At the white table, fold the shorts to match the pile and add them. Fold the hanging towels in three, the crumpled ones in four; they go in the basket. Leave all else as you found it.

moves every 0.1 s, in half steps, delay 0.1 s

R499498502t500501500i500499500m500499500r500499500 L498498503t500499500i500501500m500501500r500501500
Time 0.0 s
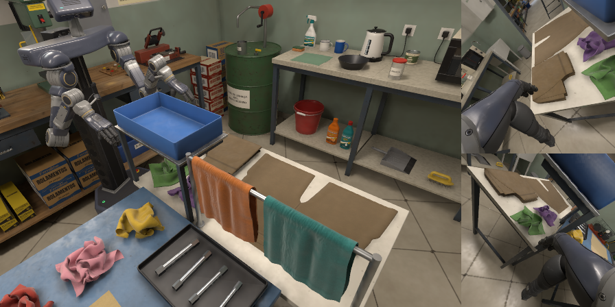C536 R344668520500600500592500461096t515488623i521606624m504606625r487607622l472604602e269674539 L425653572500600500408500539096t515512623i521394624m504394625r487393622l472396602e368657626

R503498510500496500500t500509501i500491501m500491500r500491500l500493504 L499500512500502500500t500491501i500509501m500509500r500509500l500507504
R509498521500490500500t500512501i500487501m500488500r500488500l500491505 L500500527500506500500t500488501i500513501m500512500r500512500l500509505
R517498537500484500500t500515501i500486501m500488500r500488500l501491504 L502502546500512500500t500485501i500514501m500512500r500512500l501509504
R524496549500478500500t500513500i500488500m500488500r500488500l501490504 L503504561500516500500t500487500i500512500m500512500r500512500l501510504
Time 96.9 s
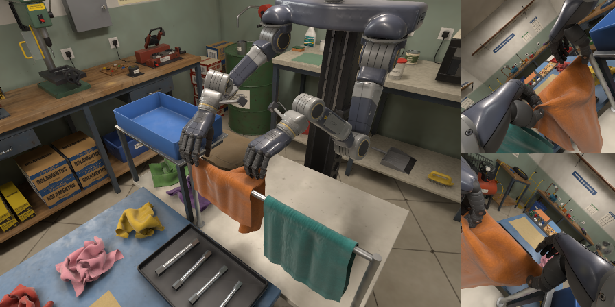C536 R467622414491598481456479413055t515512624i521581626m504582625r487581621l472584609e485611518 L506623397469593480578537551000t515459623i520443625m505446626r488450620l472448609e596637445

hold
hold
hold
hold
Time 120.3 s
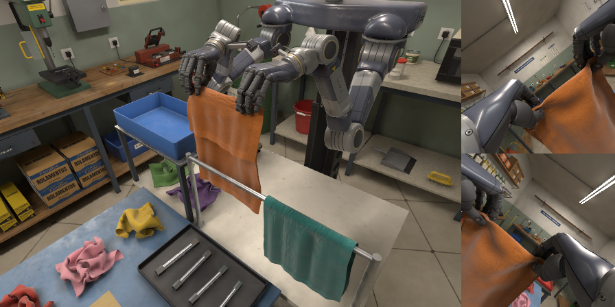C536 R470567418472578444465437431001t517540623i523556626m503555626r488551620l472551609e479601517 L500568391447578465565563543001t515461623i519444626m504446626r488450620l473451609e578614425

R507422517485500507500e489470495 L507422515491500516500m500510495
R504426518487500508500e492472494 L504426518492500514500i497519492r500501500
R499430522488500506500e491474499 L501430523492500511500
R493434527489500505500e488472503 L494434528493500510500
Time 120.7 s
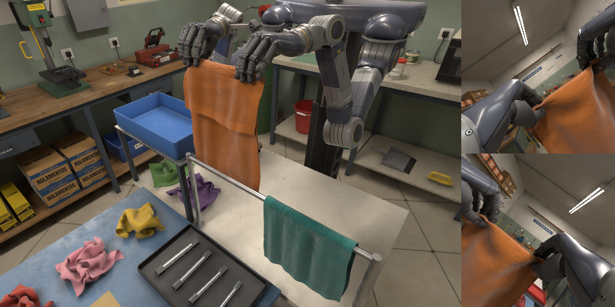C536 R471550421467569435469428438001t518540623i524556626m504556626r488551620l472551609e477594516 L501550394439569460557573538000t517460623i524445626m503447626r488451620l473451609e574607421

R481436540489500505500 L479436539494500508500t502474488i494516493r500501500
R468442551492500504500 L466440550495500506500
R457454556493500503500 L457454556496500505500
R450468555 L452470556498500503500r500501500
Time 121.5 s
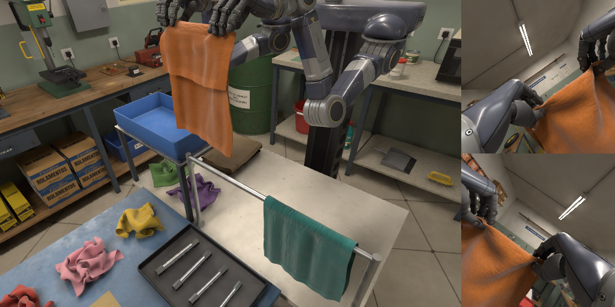C536 R455532439465562430472421445001t518540623i524556626m504556626r488551620l472551609e470589527 L485532413434562457552579534000t515460623i523446626m503447626r488453621l473451609e559592427

R443496555 L445498556
R442498557 L443498555r500501499
R441498554 L444498553
R442498552 L445498552
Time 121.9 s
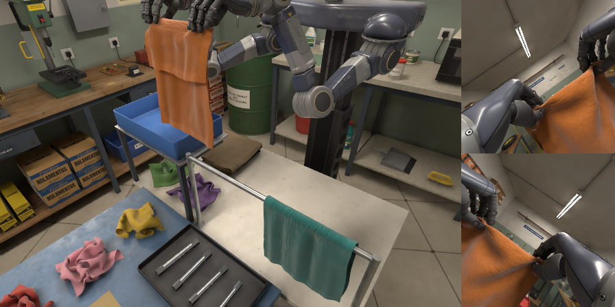C536 R442532451465562429472421445001t518540623i524556626m504556626r488551620l472551609e469590536 L471532425434562457552579534000t515460623i523446626m503447626r488454620l473451609e553588435

R444500551 L445500552e478478531
R445502549 L446502550
R445502549 L446504547
R444504546 L444504546
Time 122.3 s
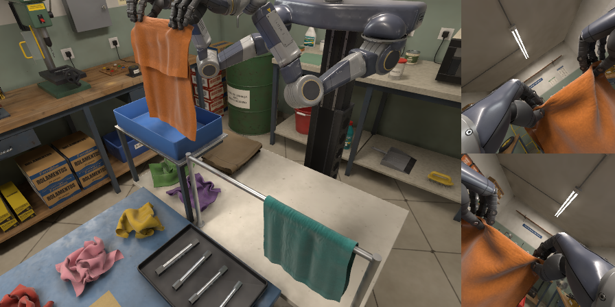C536 R428532463465562429472421445001t518540623i524556626m504556626r488551620l472551609e468591543 L458532436434562456552579534000t515460623i523446626m503447626r488454620l473451609e547583442

R447506543 L447506543
R452504539e498494520 L453506538
R463502530 L464504529
R476502522 L478502521
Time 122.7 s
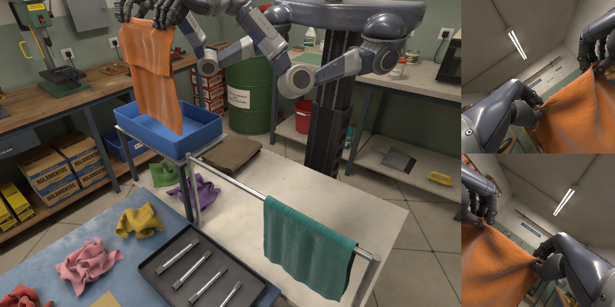C536 R416534473465562429472421445001t518540623i524556626m504556626r488551620l472551609e468590547 L445534446435562456552579534000t515460623i523446626m503447626r488454620l473451609e543579451

R493500510 L493500510
R502498501
hold
hold
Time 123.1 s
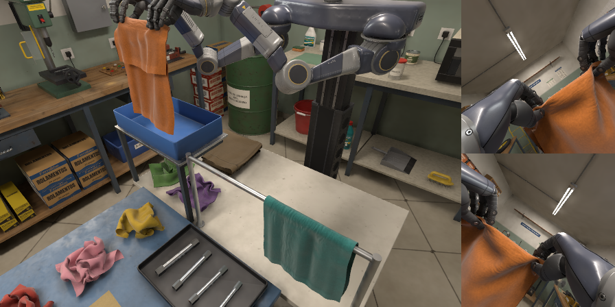C536 R412534476465562429472421445001t518540623i524556626m504556626r488551620l472551609e468590548 L442534449434562456552579534000t515460623i523446626m503447626r488454620l473451609e542577454

hold
hold
hold
hold
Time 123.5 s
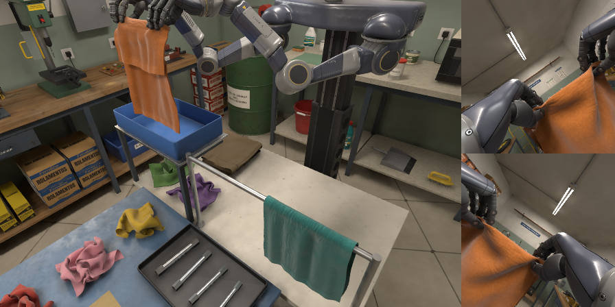C536 R412534475465562429472421445001t518540623i524556626m504556626r488551620l472551609e468590548 L442534449434562457551579534000t515460623i523446626m503447626r488454620l473451609e542577454

R507498500
hold
hold
hold
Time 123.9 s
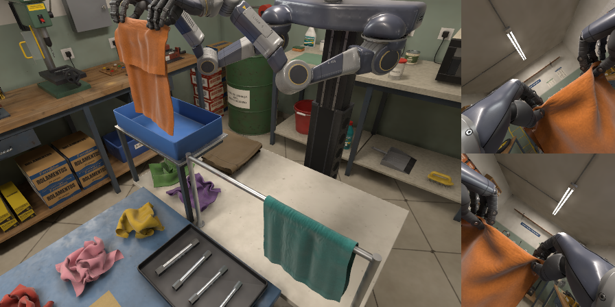C536 R412534475465562429472421445001t518540623i524556626m504556626r488551620l472551609e468590548 L442534449434562457551579534000t515460623i523446626m503447626r488454620l473451609e542577454

hold
hold
hold
hold
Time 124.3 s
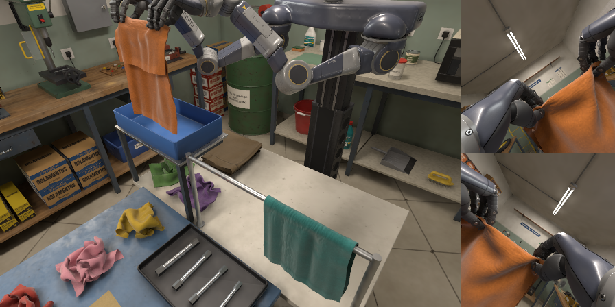C536 R412534475465562429472421445001t518540623i524556626m504556626r488551620l472551609e468590548 L442534449434562457552579534000t515460623i523446626m503447626r488454620l473451609e542577454

hold
hold
hold
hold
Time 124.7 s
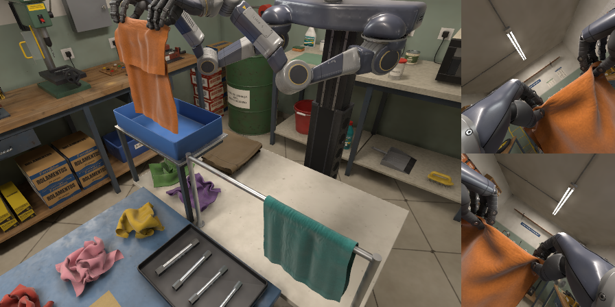C536 R412534475465562429472421445001t518540623i524556626m504556626r488551620l472551609e468590548 L442534449434562457552579534000t515460623i523446626m503447626r488454620l473451609e542577454

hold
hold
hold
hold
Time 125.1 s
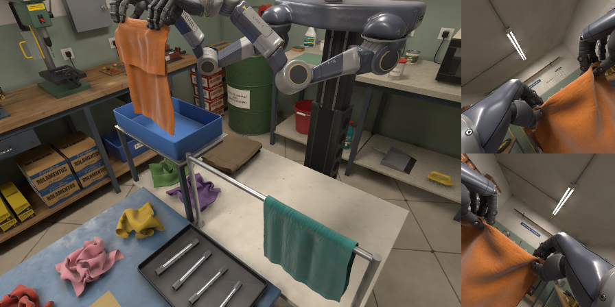C536 R412534475465562429472421445001t518540623i524556626m504556626r488551620l472551609e468590548 L442534449434562457552579534000t515460623i523446626m503447626r488454620l473451609e542577454

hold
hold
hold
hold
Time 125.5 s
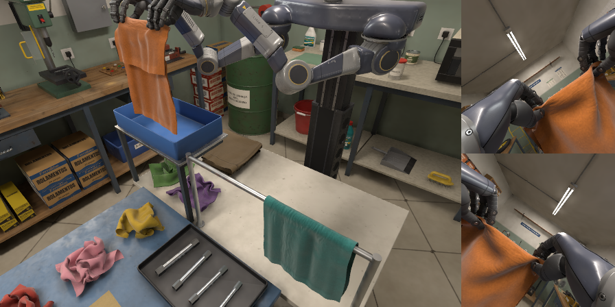C536 R412534475465562429472421445001t518540623i524556626m504556626r488551620l472551609e468590548 L442534449434562457552579534000t515460623i523446626m503447626r488454620l473451609e542577454

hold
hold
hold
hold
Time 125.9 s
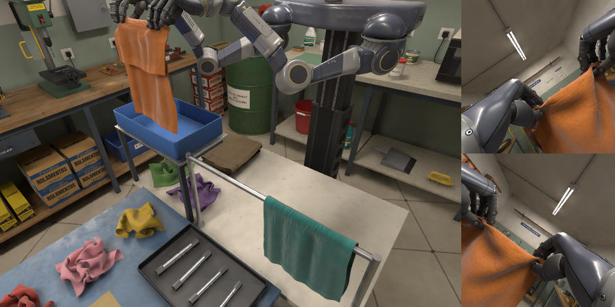C536 R412534475465562429472421445001t518540623i524556626m504556626r488551620l472551609e468590548 L442534449434562457552579534000t515460623i523446626m503447626r488454620l473451609e542577454

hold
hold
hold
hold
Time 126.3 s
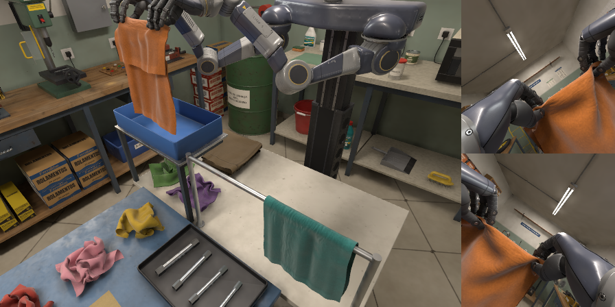C536 R412534475465562429472421445001t518540623i524556626m504556626r488551620l472551609e468590548 L442534449434562457552579534000t515460623i523446626m503447626r488454620l473451609e542577454

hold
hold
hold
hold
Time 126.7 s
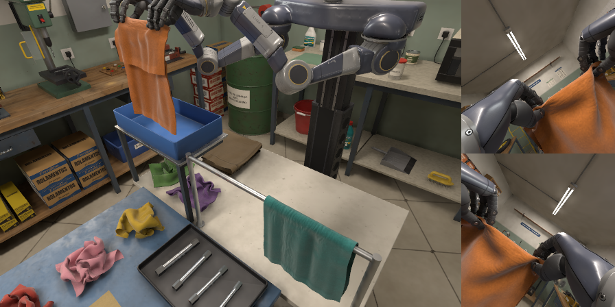C536 R412534475465562429472421445001t518540623i524556626m504556626r488551620l472551609e468590548 L442534449434562457552579534000t515460623i523446626m503447626r488454620l473451609e542577454

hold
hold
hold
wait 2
R504506505 L506508505
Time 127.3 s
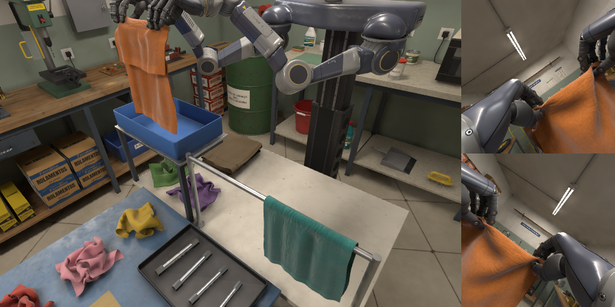C536 R412534475465562429472421445001t518540623i524556626m504556626r488551620l472551609e468590548 L442534449434562457552579534000t515460623i523446626m503447626r488454620l473451609e542577454

R505516511502500501500 L506518512501500498500
R505528516503500500500 L507528517
R506536519504500498500 L508536520502500497500
R507542517504500498500 L507542515504500495500
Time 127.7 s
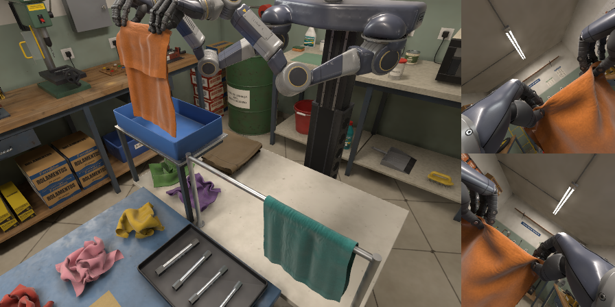C536 R412538477465562430472422444001t518540623i524556626m504556626r488551620l472551609e469593550 L442538451435562457552578534000t515460623i523446626m503447626r488454620l473451609e542580454

R507546510504500498500 L507546507504500495500
R506550505507500497500 L508550503504500495500
R506550502507500497500 L507552500504500495500
R508548503507500497500 L508548503505500494500
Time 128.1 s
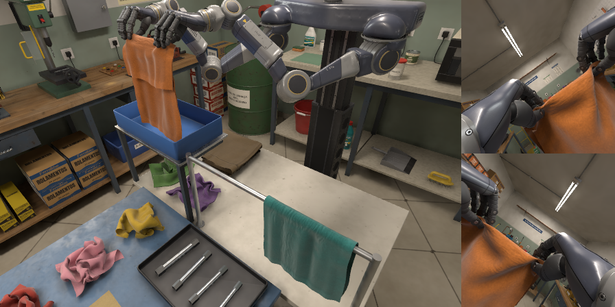C536 R413549480466566433470424442001t518540623i524556626m504556626r488551620l472551609e471600551 L443549453437566459555575536000t515460623i523446626m503447626r488454620l473451609e543586455

R510546507508500496500 L510546507506500492500e505516496
R515542516511500495500 L517542517506500492500
R524540522511500495500 L524542522506500492500
R527540524509500494500e514520522 L527540524506500492500
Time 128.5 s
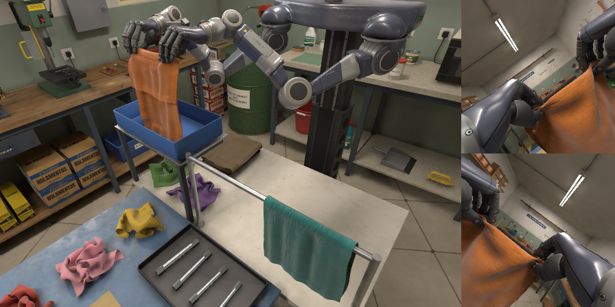C536 R414560482468571437468429437001t518540623i524556626m504556626r488551620l472551609e474606553 L444560455441571461559571539000t515460623i523446626m503447626r488454620l473451609e545591454

R525538523509500494500 L525540523505500489500
R524538525508500496500 L525538523504500491500i497518492
R524538525508498496500 L525538523505500494500
R526538526508498496500 L527538524505500494500
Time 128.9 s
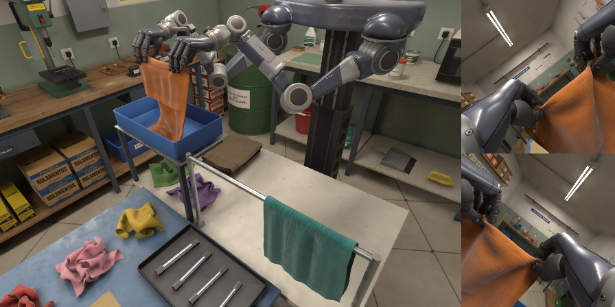C536 R419569487470576442465434433001t518540623i524556626m504556626r488551620l472551609e478611558 L449569461445576464563565541000t516460623i525447626m503447626r488454620l473451609e546597456

R527536524507500497500 L527536524505500494500i491514494
R527536527508500499500 L527536527506500492500m501510496
R526536526510500497500 L527536527506500492500i494516493
R524534528509500494500 L527536524504498491500i499519492
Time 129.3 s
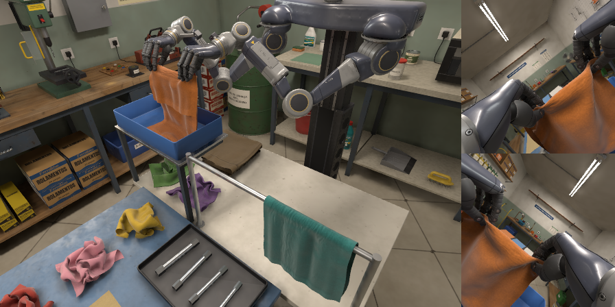C536 R425578493473579446464439429001t518540623i524556626m504555626r488551620l472551609e483617561 L455578466449580467567560544000t514459623i521445626m503447626r488454620l473451609e548602458

R526536526509500494500 L525538523504498491500m502510495
R526536526510500497500 L526538526506500492500t503474488
R523536526510500497500 L527536524506500492500
R523534526511500495500 L526534522506500492500
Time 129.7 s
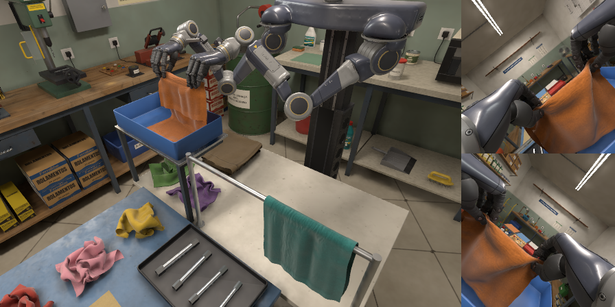C536 R430586499475584451462445425001t518540623i524556626m504555626r488551620l472551609e488622563 L460586472455584470570554546000t514459623i518445626m503448626r488454620l473451609e550607461

R522530524509500494500 L523530519504500491500
R518522520508500496500 L520524517503500492500
R511516515507500497500 L516518512504500495500
R506508509 L511510505
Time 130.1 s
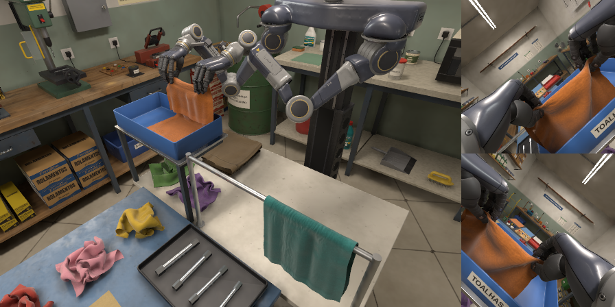C536 R435593503479587456461452422001t518540623i524556626m504555626r488551620l472551609e492625565 L464593477459587473573549548000t514459623i518445626m503448626r488454620l473451609e552610463

L506500499501500498500
L504498498
hold
hold
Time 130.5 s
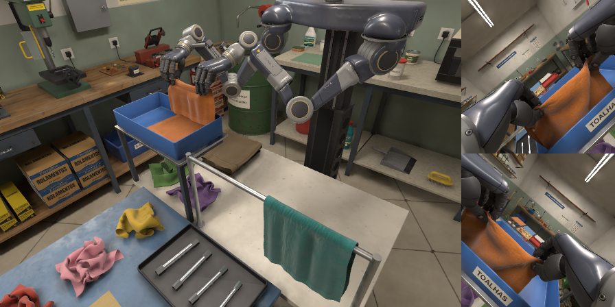C536 R435595504479588458461453421001t518540623i524556626m504555626r488551620l472551609e493625565 L465595478461588474574547548000t514459623i518445626m503448626r488454620l473451609e552611463

hold
hold
hold
hold
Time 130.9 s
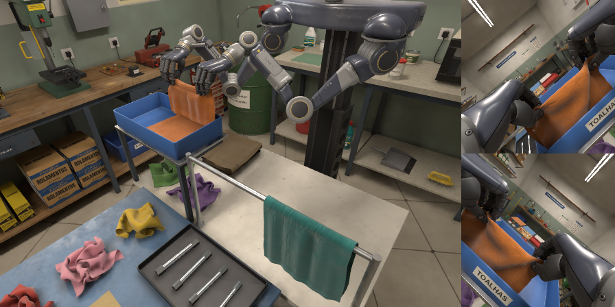C536 R435595504479588458461453421001t518540623i524556626m504555626r488551620l472551609e493625565 L465595478461588474574547548000t514459623i518445626m503448626r488454620l473451609e552611463

R498502496502502501500 L500502490501498498500
R494508491503504500500 L495508484502496497500
R491512486504504498500 L489512477502496497500
R486514482507502497500 L486516472504498495500
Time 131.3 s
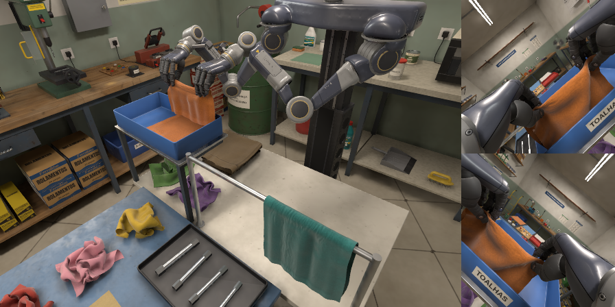C536 R435596503479589459460454421001t518540623i524556626m504555626r488551620l472551609e493626565 L464596477462589475574546549000t514459623i518445626m503448626r488454620l473451609e552610463

R482514477507502497500e486488499 L481516469505498494500
R479514475507502497500 L476514465505500494500
R476514475507500497500 L474514464504500495500
R477512474507500497500 L474514464504500495500
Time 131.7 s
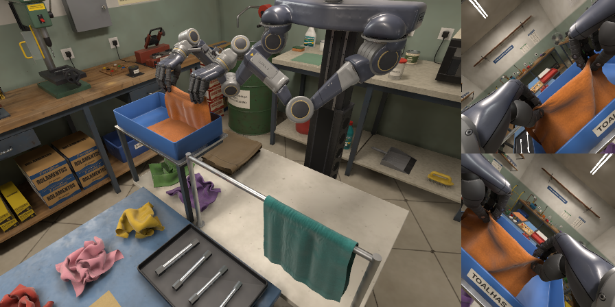C536 R431600499481591463457459419001t518540623i524556626m504555626r488551620l472551609e491624564 L459600471466591477576541551000t514459623i518445626m503448626r488454620l473451609e551609462

R477514474 L476516465504500495500
R478518476506502499500 L477518466502500497500
R478520476 L479520468502500497500
R479522478503500500500 L481524469e498490486
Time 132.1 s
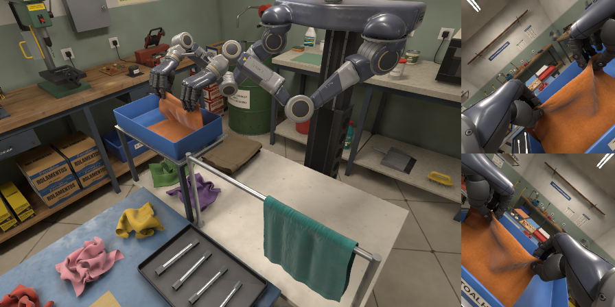C536 R426604493483593467457463418001t518540623i524556626m504555626r488551620l472551609e488622561 L453604465470593479577537552000t514459623i518445626m503448626r488454620l473451609e550608460

R479526478503500500500 L481526469501498498500
R479528478504500498500 L481528469502498497500
R480528480 L481530472502500497500
R480528480504502501500 L481530472501500498500
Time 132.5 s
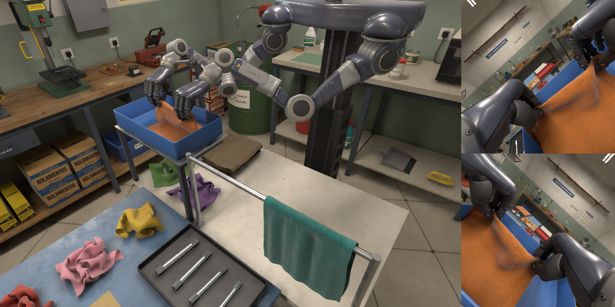C536 R421610488485594469456466417001t518540623i524556626m504555626r488551620l472551609e487621558 L448610459472594481578534553000t514459623i518445626m503448626r488454620l473451609e550606458

R481528482 L483530473501500498500
R483528483503500500500 L484530474501500498500
R483532483503500500500 L486532475501500498500
R483532483 L486534475501498498500
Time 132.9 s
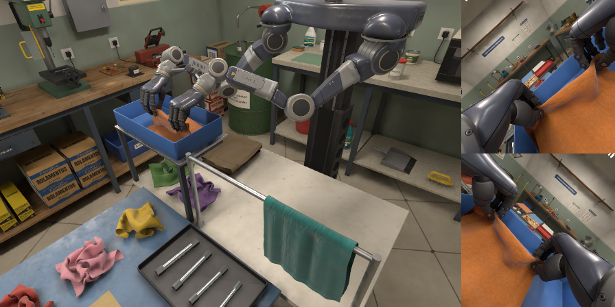C536 R417617484486595472456468416001t518540623i524556626m504555626r488551620l472551609e486621556 L443617454474595482579532553000t514459623i518445626m503448626r488454620l473451609e550605458

R486532485503502500500 L488532476501498498500
R487528488 L490530480501500498500
R489522492502500501500 L495524484501500498500
R492516494502500501500 L497518488
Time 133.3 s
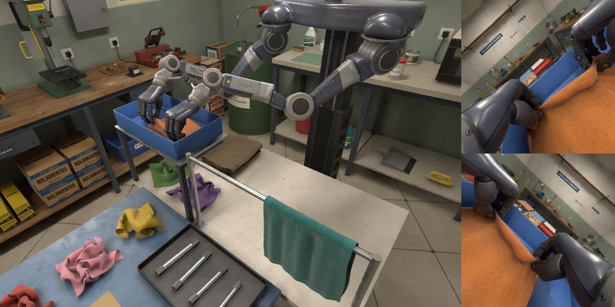C536 R414625480487595473455470416001t518540623i524556626m504555626r488551620l472551609e486622554 L440625450475595483579530554000t514459623i518445626m503448626r488454620l473451609e549604458

R497508498 L500510490
hold
hold
R497498500503500500500 L505502494502500497500
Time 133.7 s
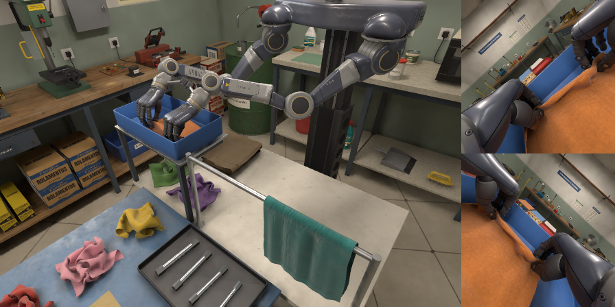C536 R413627479487596474456470415001t518540623i524556626m504555626r488551620l472551609e486622553 L439627449475595484579530554000t514459623i518445626m503448626r488454620l473451609e549604458

R497496500506500499500t500517493i497490496m500495497r500504501l500504501 L505500494504500495500t503483493i502513495m502504497r500495501l499496501
R498494499506502499500t498501499i497501499m500504499r500510502l500508500 L504498495502498494500t502499499i502499499m501494499r500488502l498489501
R498494499507502497500t498490501i498508500m500509500r500513501l500515500 L504498495502498494500t501511501i502491499m501488500r500484502l499483500
R498494499507500497500t498488501i499508500m500510500l500511500 L504496495504500495500t500514501i501491498m501489499r500489500l500487500
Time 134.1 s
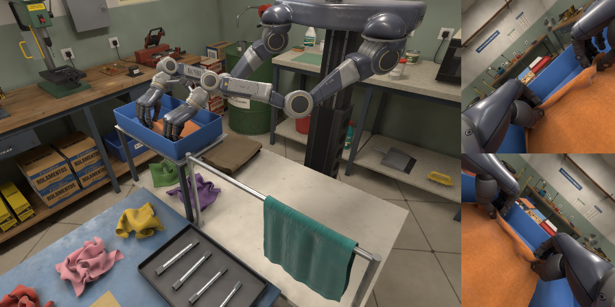C536 R413627479488596476455473415002t517540623i522558626m504557625r488555621l472554610e485621553 L439627449478596485580527554000t515459623i520443627m503445626r488449621l472447610e548602459

R501492498506500499500t498487501i499507499r500506500l500507500 L502494497504500495500t499514501i501492498m501492499r500491500l501494499
R502492497504500498500t498491501i500503500m500502500l501504500 L502492497504500495500t499510501i501496500m500495500l501496499
R502492497504500498500t499494500 L501492498502500497500i500499501m500496500
R499492494504500498500i500499500 L501492496502500497500i500501501
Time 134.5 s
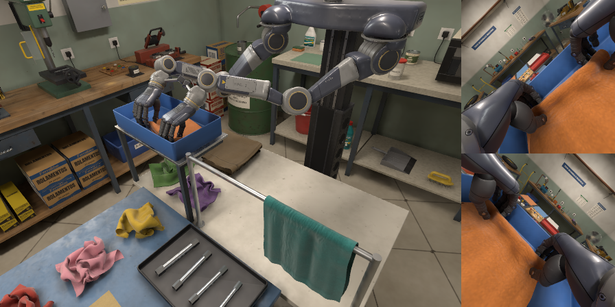C536 R412626479490597480454478414024t515527624i521566625m504566625r488565621l472566609e483618552 L439626448482598487581522555024t515474624i521434624m504435625r488435621l472434609e547599459

R494492491506500499500t499499500 L499490494504500495500t500498500
R492488487504500498500t500502500r500498500l500498500 L496486492t500496500m500497501r500502500l500503500
R493482485504500498500t501509498i500496499m500498499r500494500l500494500 L497482493502500497500t500491498i500502499m499500500r500504500l500505500
R495476489t502516496i500493498m500496498 L501476496t501488497i500505498m500502499r500504500
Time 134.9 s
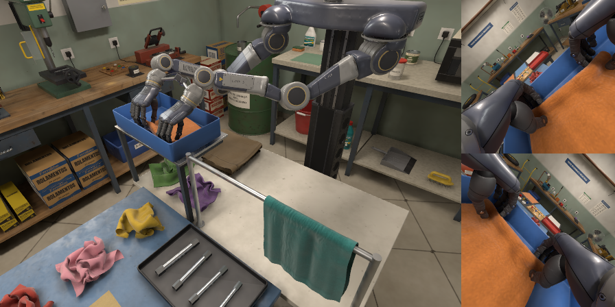C536 R411624477491598483454481413026t514525624i521565625m504565625r488565621l473567610e480615550 L438624447485598489581519555025t515474625i521435625m504433625r488434621l472432609e545595460

R496472492t502518495i500491498m500495498 L502472497t500501500i500499500m500502500r500498500l500498500
R498468496496500502500t500496502i500504501m500502501r500505500l500505500 L504470498498500503500t500504501i500498501
R501466498e489482502 L504468501
R503466500 L506468502498500503500
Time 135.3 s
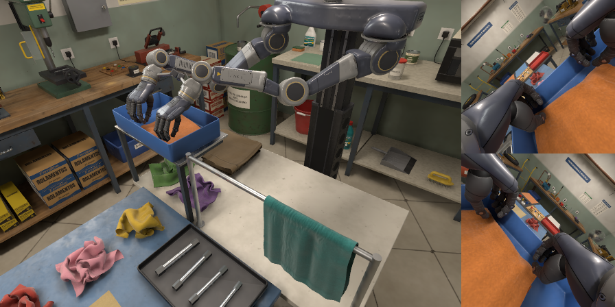C536 R409619475492598484454482413006t516539621i521559624m504562624r488561621l473563610e477611548 L437619446485598489581518556020t515470624i521435625m504434625r488435621l472434609e544592460

R503468500499500502500 L506468502
R506472499496500502500 L510472500498500503500
R506470499496500502500 L511470498
R506470502496500502500 L516472499498500503500
